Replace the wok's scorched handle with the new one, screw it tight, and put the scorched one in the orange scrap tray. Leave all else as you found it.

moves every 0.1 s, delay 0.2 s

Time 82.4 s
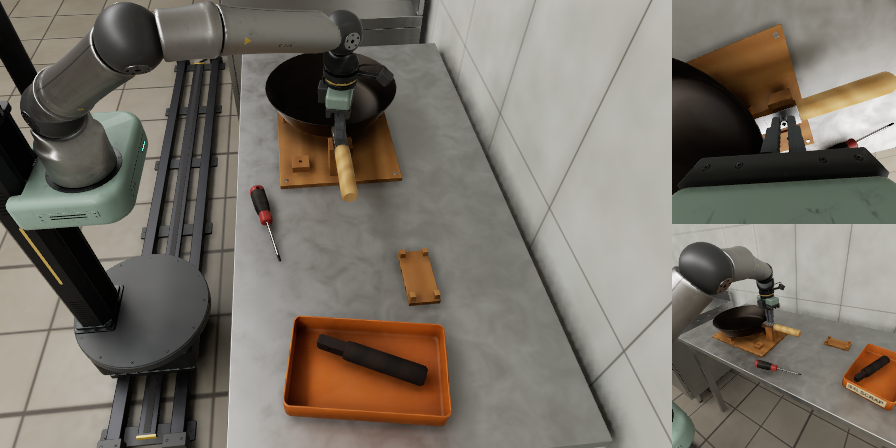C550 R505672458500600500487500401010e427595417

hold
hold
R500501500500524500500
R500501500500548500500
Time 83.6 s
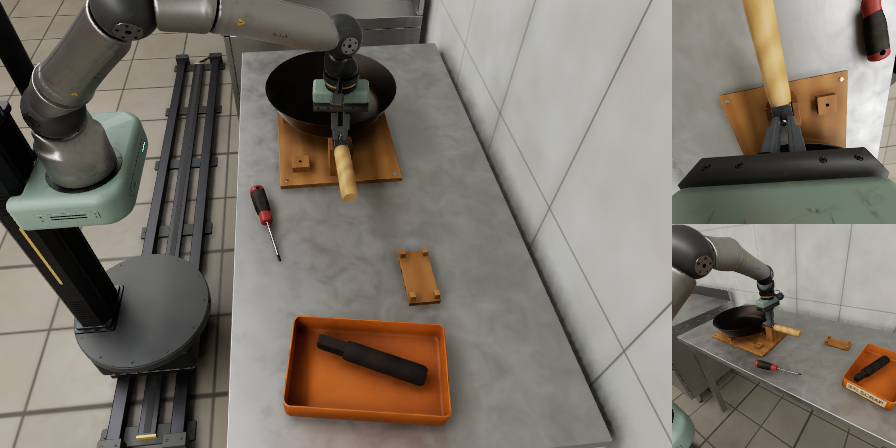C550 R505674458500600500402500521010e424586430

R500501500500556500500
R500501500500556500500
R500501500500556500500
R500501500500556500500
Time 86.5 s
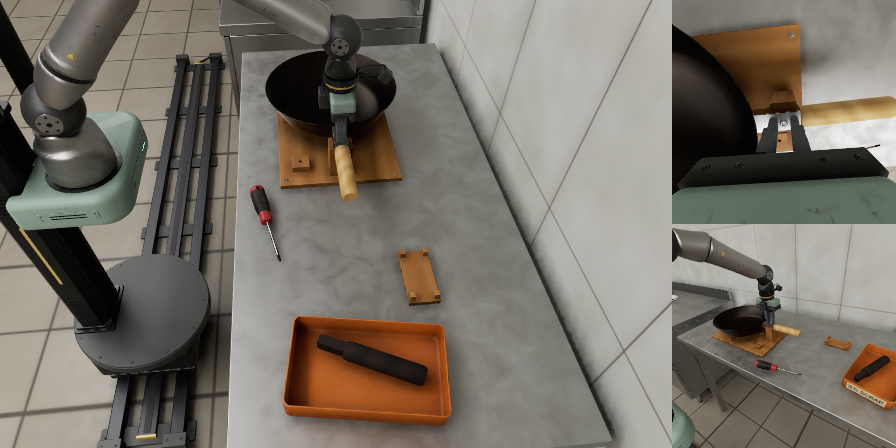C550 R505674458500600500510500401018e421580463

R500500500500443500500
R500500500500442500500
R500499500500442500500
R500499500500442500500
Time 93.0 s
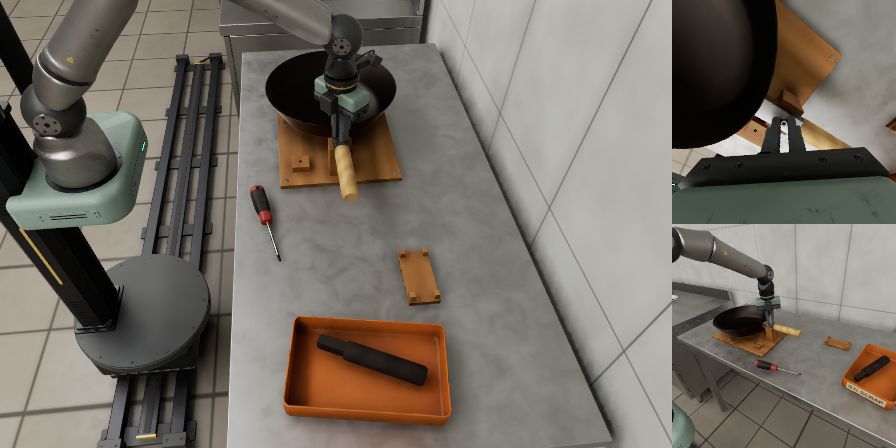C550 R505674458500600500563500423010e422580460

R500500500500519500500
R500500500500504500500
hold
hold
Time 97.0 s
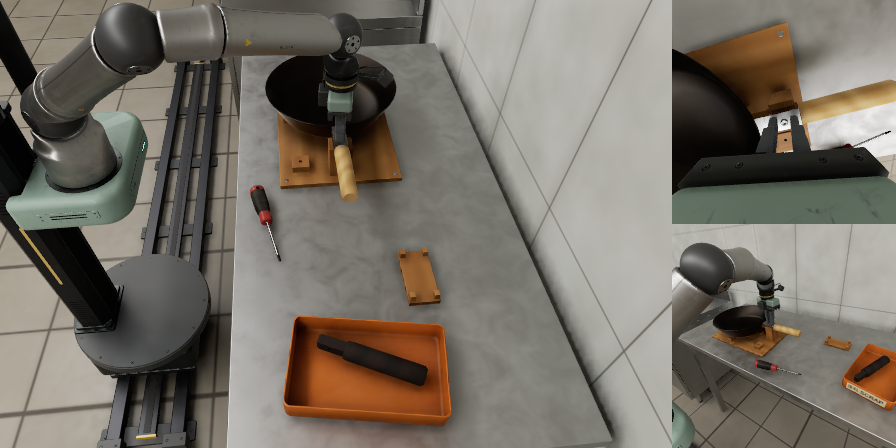C550 R505674458500600500501500400018e427595417

hold
R500500500500500500482
hold
hold
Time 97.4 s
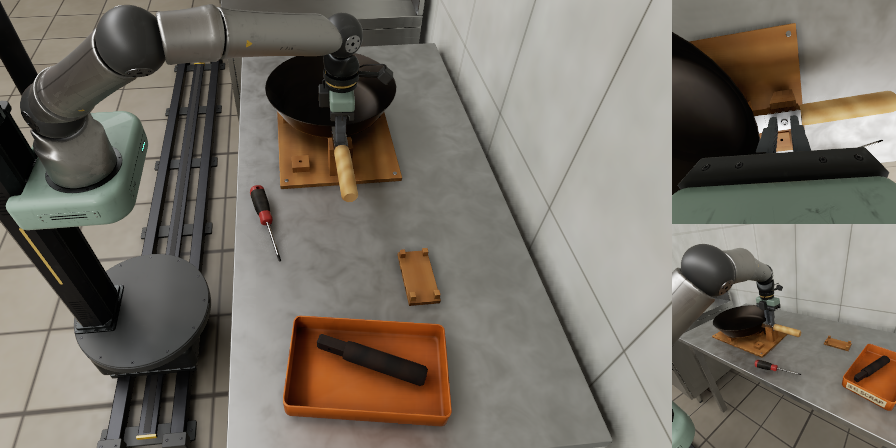C550 R505673458500600500505500400010e427595417

hold
R500500500500514500500
R500500500500537500500
R500500500500552500500
R500500500500557500500
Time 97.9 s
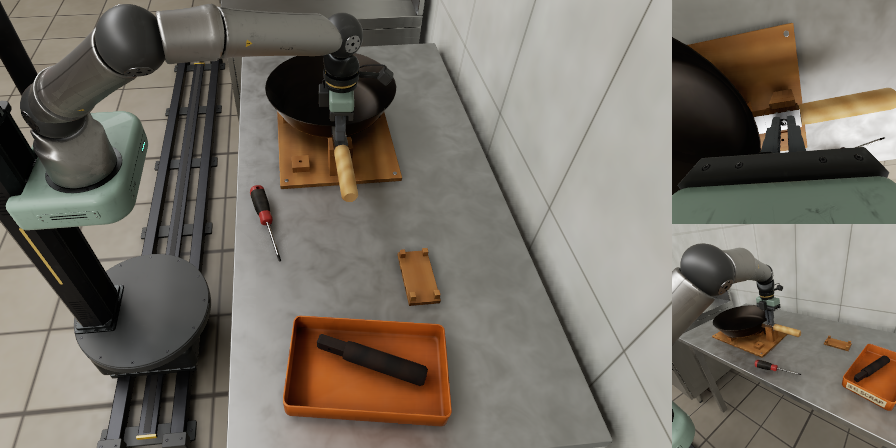C550 R505673458500600500488500401009e426593419

R500500500500558500500
R500500500500558500500e497491513
R500500500500558500500
R501500500500557500500
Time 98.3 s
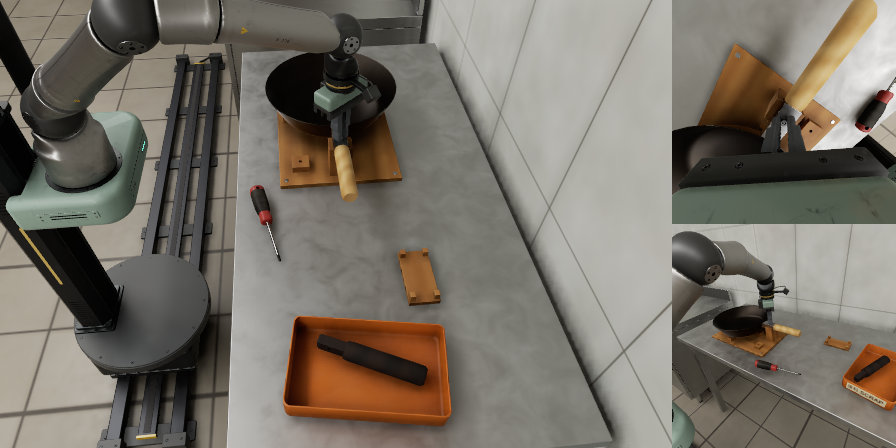C550 R505673458500600500423500436009e425589424

R501500500499557500500
R500501500499558500500
R500500500500558500500
R500500500500558500500e499495513
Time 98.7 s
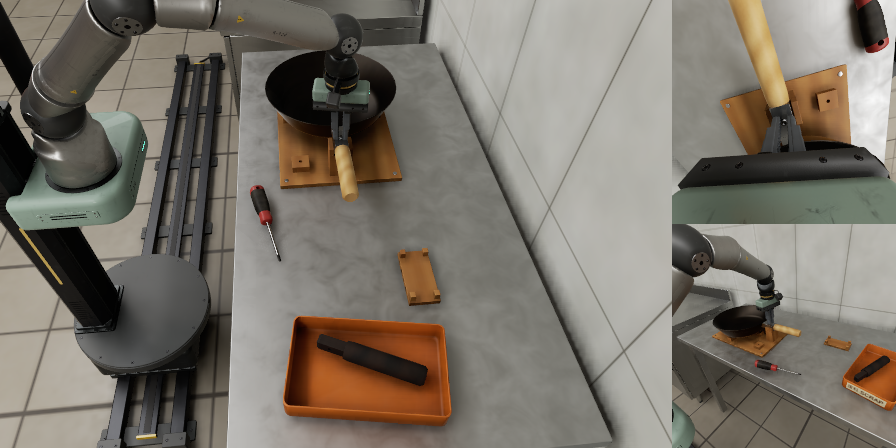C550 R505673458500600500405500530009e423584433

R500500500500558500500
R500500500500558500500
R500500500500557500500
R500501500500557500500
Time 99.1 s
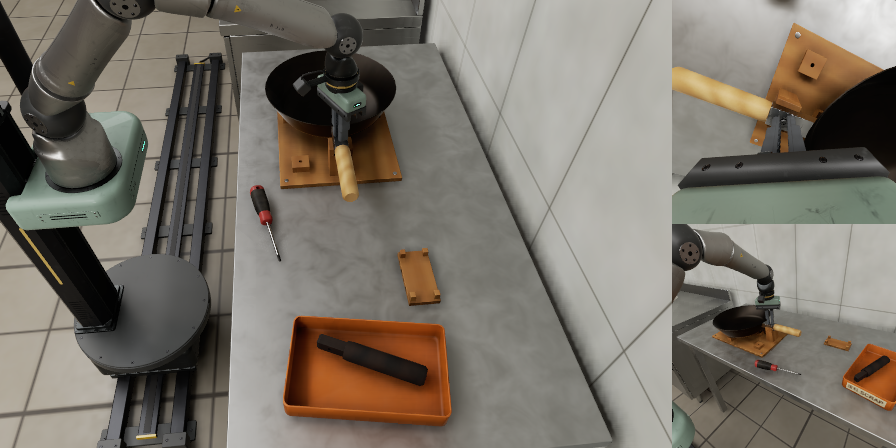C550 R505673458500600500454500589009e423582437

R500501499500558500500
R500500499500558500500
R500500499500558500500
R500500499500557500500e500499511
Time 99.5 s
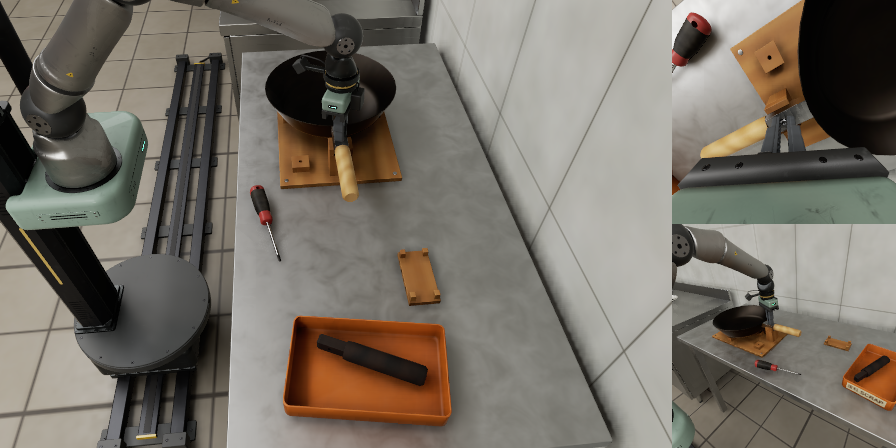C550 R505674458500600500550500587009e422580447

R500500499500558500500
R500501499500558500500
R500501499499557500500
R500501499499557500500
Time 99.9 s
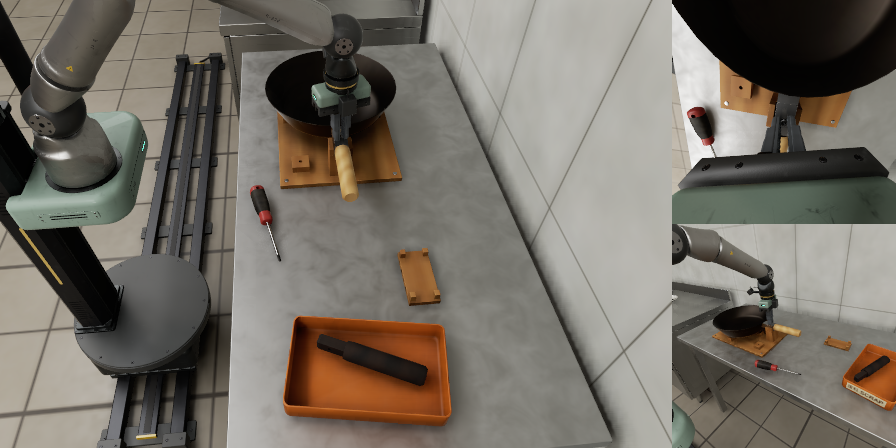C550 R505674458500600501599500516009e422580452

R500500500500558500500
R500500500500558500500
R500501500500557500500e500501512
R500501500500557500500
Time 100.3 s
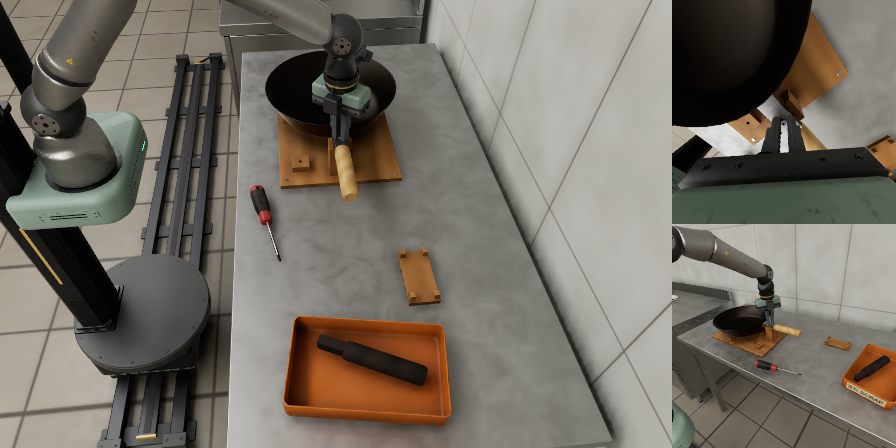C550 R505674458500600500574500433009e421580459

R500500500500544501500
R500500500499521501500
hold
hold
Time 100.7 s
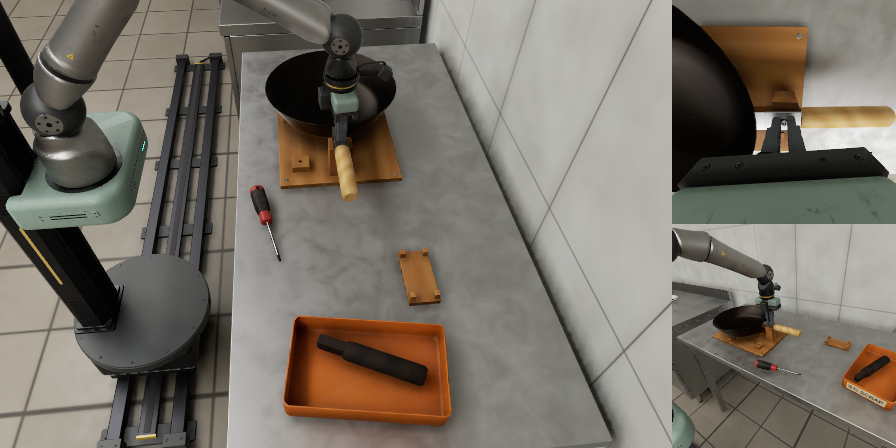C550 R505674458500600500515500401009e422580463

R500500500500500500510
R500500500500500500509
hold
hold
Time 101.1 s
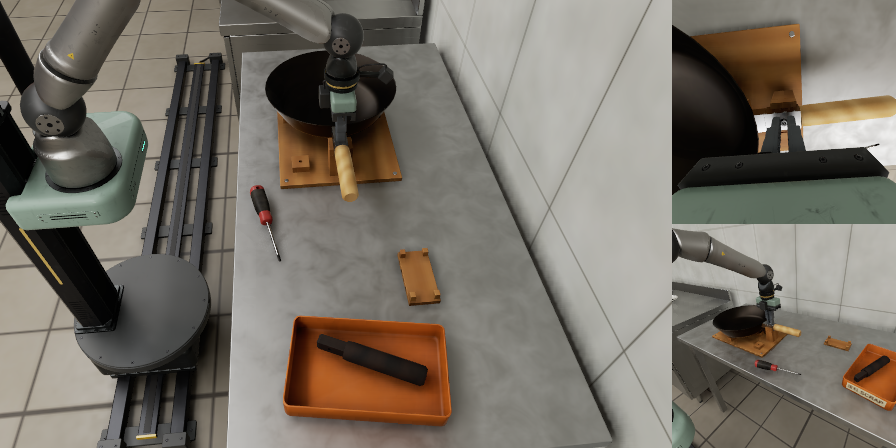C550 R505674458500600500510500400014e422581464

R500500500500496500500
R500500500500475499500
R500500500501453499500
R500500500501444500500
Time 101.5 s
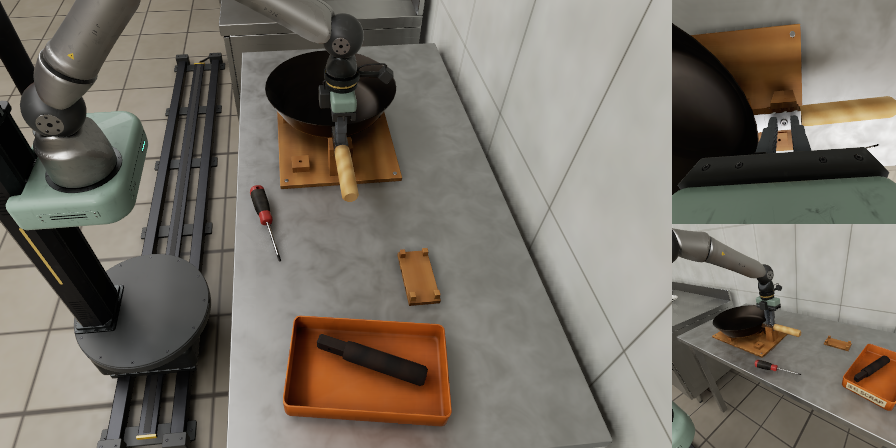C550 R505674458500600500518500402018e421580463

R500500500500443500500
R500500500500442500500e501500483
R500500500500442500500
R500500499500442500500
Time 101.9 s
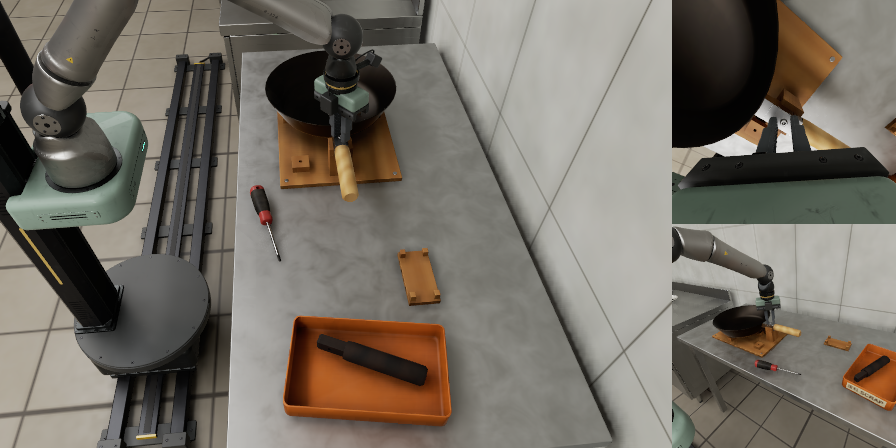C550 R505674458500600500586500448018e422580456

R499500500500443500500
R500500500500443500500
R500500500500442500500
R500500500500442500500e502503483
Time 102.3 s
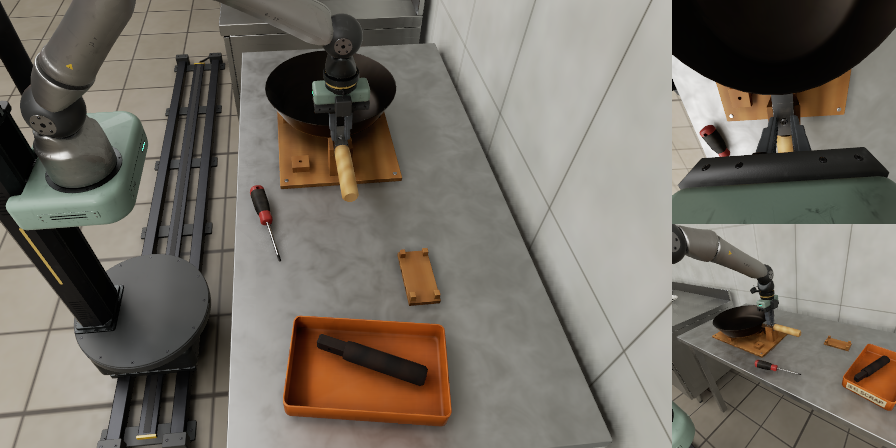C550 R505674458500600500597500524018e422580451

R500501500500442500500
R500500500500443500500
R500500501500443500500
R500500500500443500500
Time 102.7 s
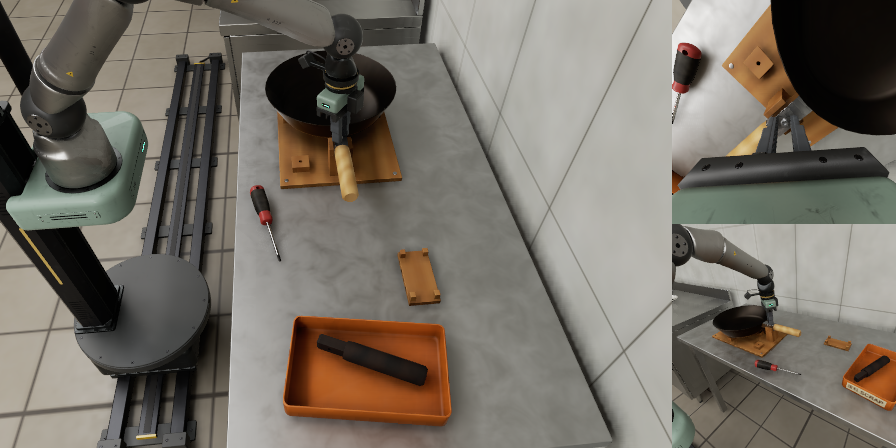C550 R505674458500600500532500595018e422581443

R500500499500442500500
R500500500500442500500e503506483
R500500500500443500500
R500500500500443500500
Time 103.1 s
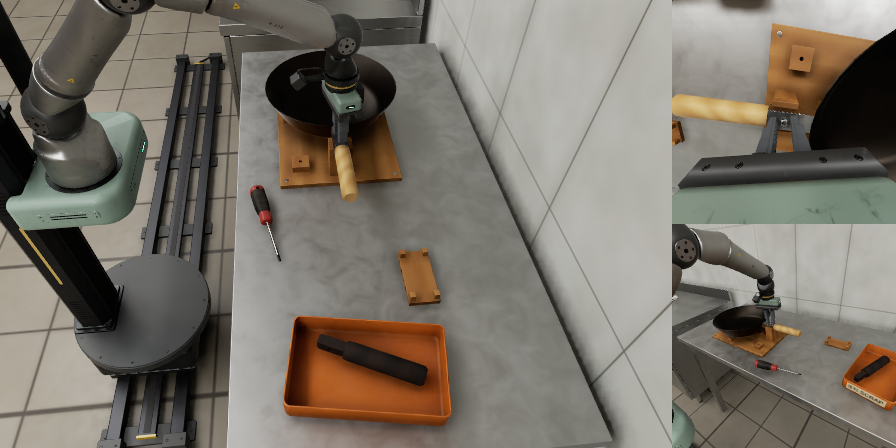C550 R505674458500600500447500585018e423583436

R500500500500442500500
R500500500500442500500
R500500500500442500500e503509482
R500500500500442500500
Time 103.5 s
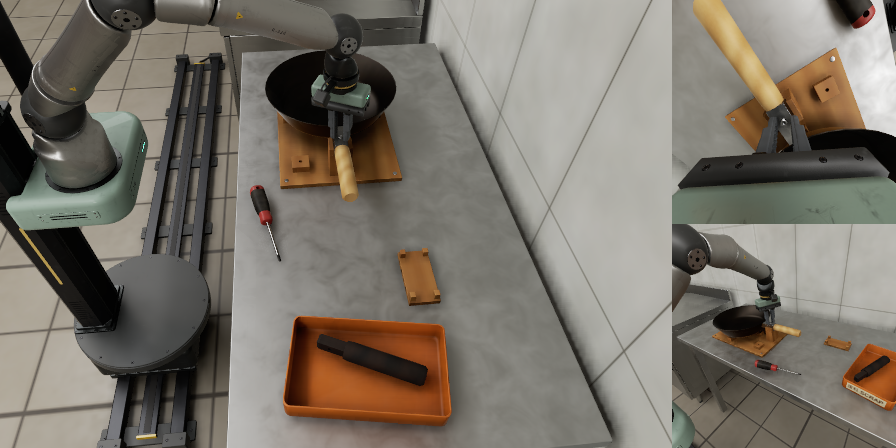C550 R505674458500600500401500512018e424586430

R500501500500443500500
R500500501500443500500
R500500500500442500500e503512483
R500500499500442500500
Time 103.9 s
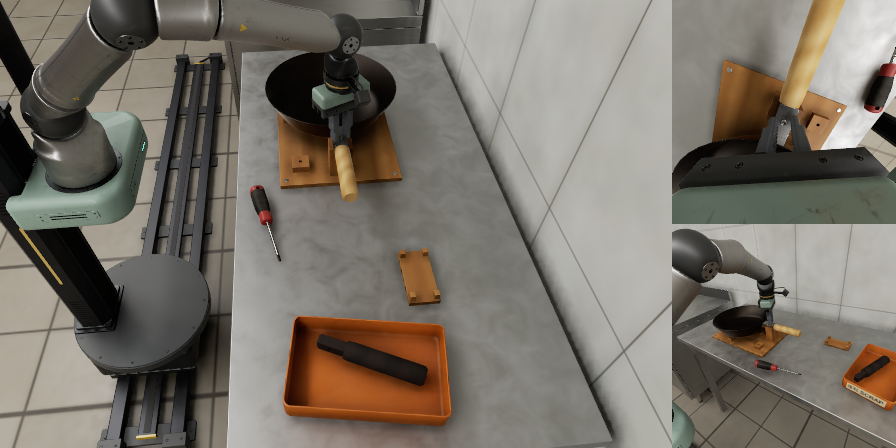C550 R505674458500600500428500430018e425590422

R500500500500447500500
R500500501500468500500
R500501500501489500500
hold
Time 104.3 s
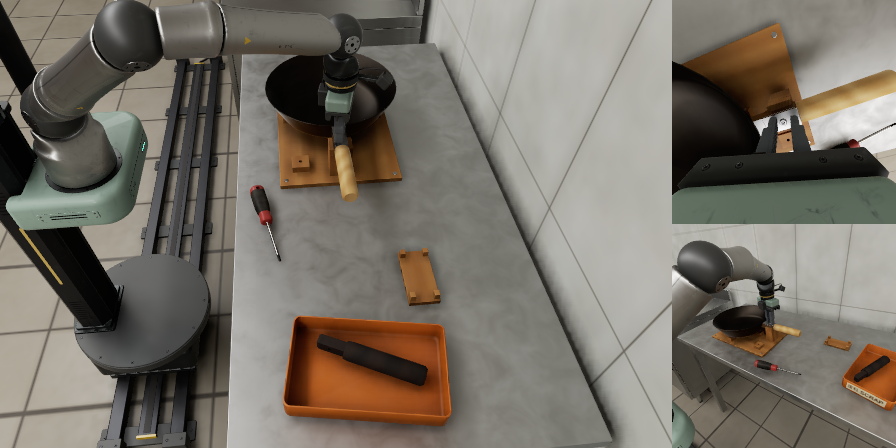C550 R505673458500600500501500400018e427595417

R500500500500500500500
R500499501500500500482
hold
R500500500
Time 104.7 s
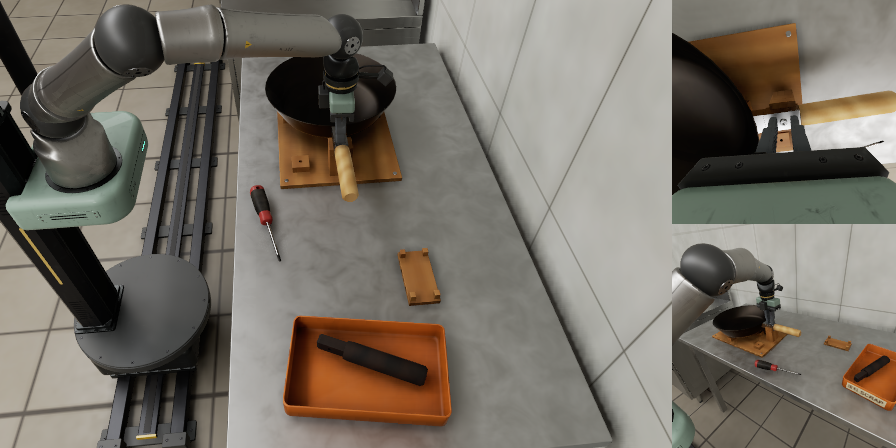C550 R505674458500600500505500400018e427595417

hold
R500500500500504500500
R500500500500525500500
R500500500499547500500e497491511
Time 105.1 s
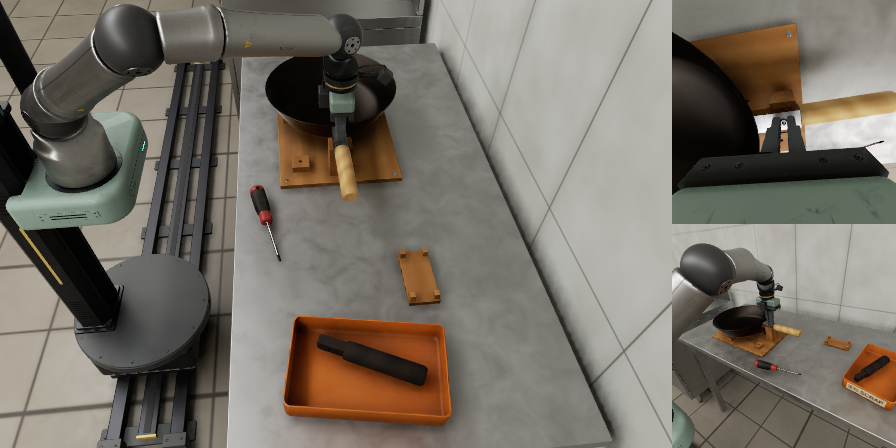C550 R505674458500600500503500400009e427595417

R500500500499556500500
R500500500500557500500
R500500500500558500500
R500500500500558500500
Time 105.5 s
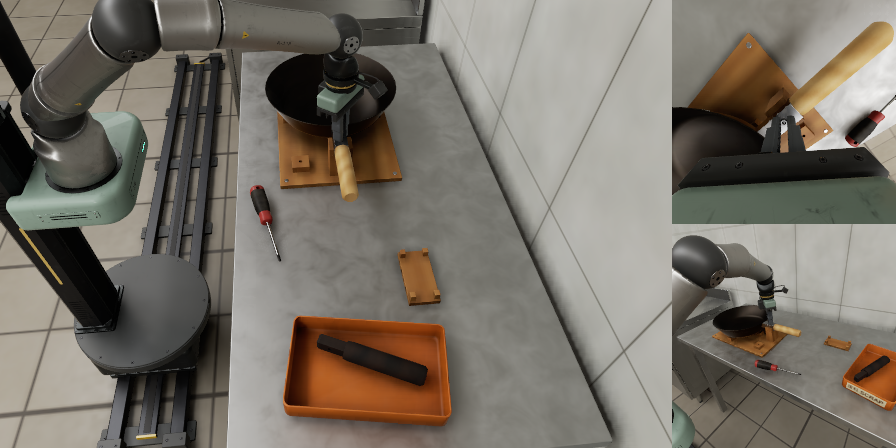C550 R505674458500600500439500421009e426592421

R500500500500557500500
R500500500500557501500e499493515
R500500500500558501500
R500500500499558500500
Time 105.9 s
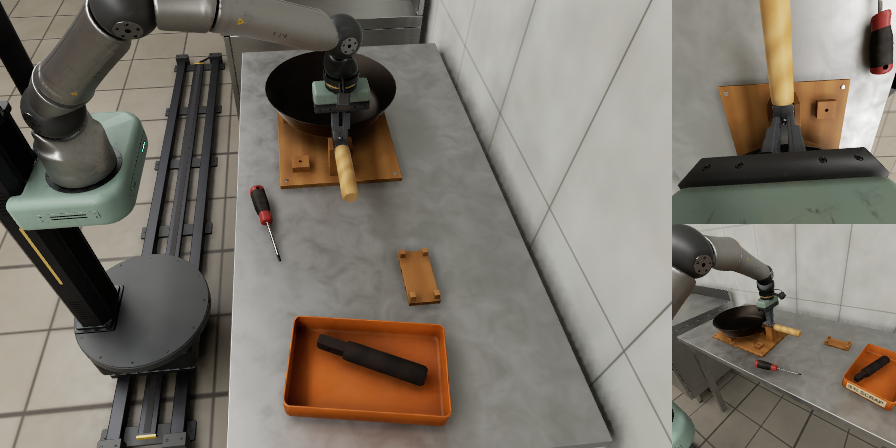C550 R505674458500600500400500508009e424586430

R500500500499558500500
R500500500500558500500e499495513
R500500500500558500500
R500500500500557500500
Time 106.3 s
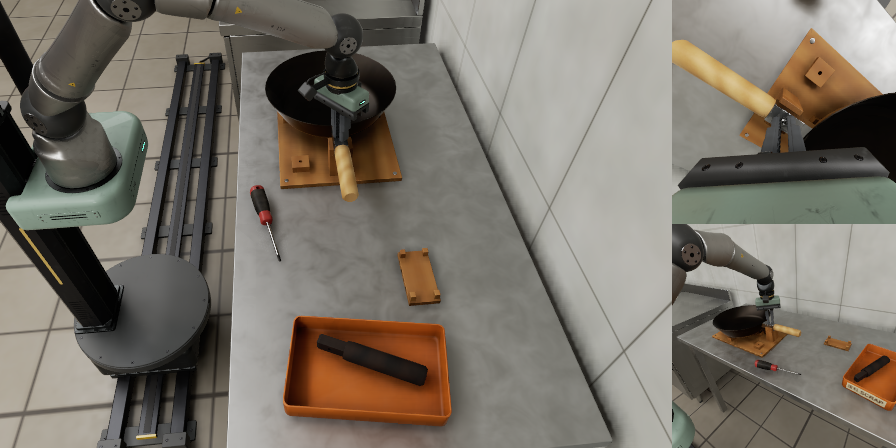C550 R505674458500600500444500583009e423583437

R500500500500557500500
R500500500500558500500
R500500500500558500500
R500500500500558500500
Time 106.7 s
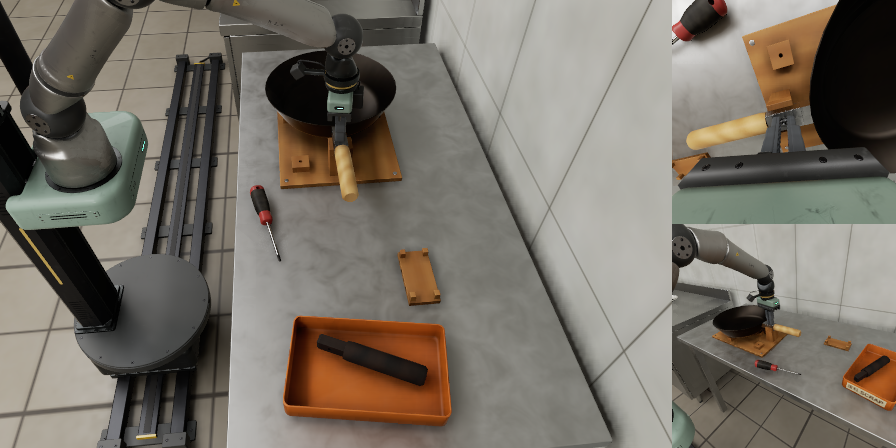C550 R505674458500600500518500598009e423581442

R500500500500557500500e499499511
R500500500500557500500
R500500500500558500500
R500500500500558500500
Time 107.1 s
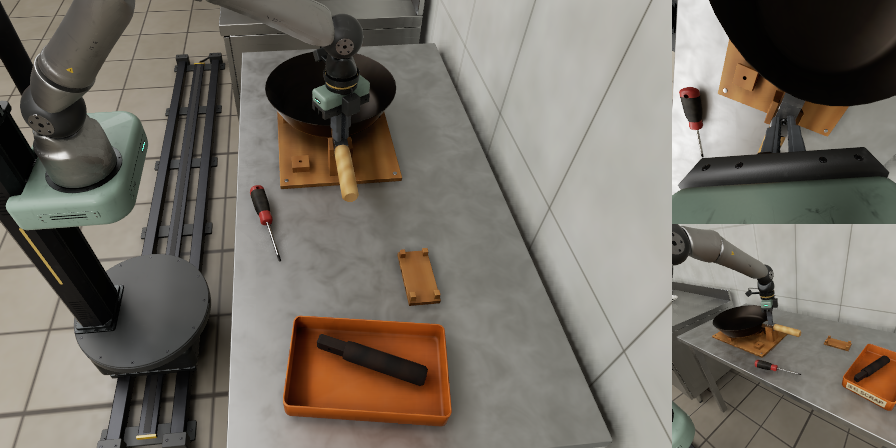C550 R505674458500600500588500548009e422580448

R500500500500557500500
R500500500500558500500
R500500500500558500500
R500500500500557500500
